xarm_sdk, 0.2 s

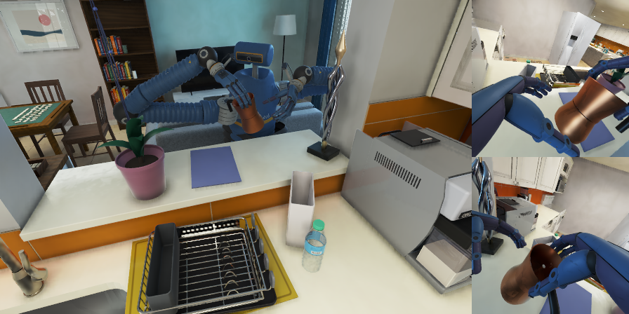R 304 -393 414, 28 35 -89, 91 -38 14, 90, tips 14 -3 146, 23 103 143, 5 102 143, -11 97 138. L 369 -289 366, -48 -70 -53, -86 50 12, 116, tips 15 27 139, 23 -111 142, 6 -111 142, -10 -112 137. Camera 1039 -1094 755, -64 56 -52, 68 73 -4
right.set_servo_cartesian([304.1, -392.7, 413.5, 171.0, -25.6, 71.4])
right.set_gripper_position(659)
right.move_thumb(13.8, -2.6, 145.7)
right.move_index(22.9, 102.6, 142.9)
right.move_middle(5.2, 102.3, 143.4)
right.move_ring(-11.2, 97.5, 138.4)
left.set_servo_cartesian([369.3, -289.0, 366.1, 167.2, -57.3, -109.6])
left.set_gripper_position(850)
left.move_thumb(15.1, 26.9, 138.8)
left.move_index(23.0, -110.9, 142.2)
left.move_middle(6.0, -110.9, 142.1)
left.move_ring(-10.5, -111.5, 137.4)

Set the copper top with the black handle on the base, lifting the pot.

right.set_servo_cartesian([303.9, -392.8, 414.7, 171.0, -25.8, 71.4])
right.set_gripper_position(548)
right.move_thumb(16.7, 36.2, 146.6)
right.move_index(20.4, 69.7, 141.8)
right.move_middle(6.6, 84.4, 142.7)
right.move_ring(-10.0, 92.5, 138.6)
left.set_servo_cartesian([368.4, -290.5, 365.2, 167.2, -57.3, -109.7])
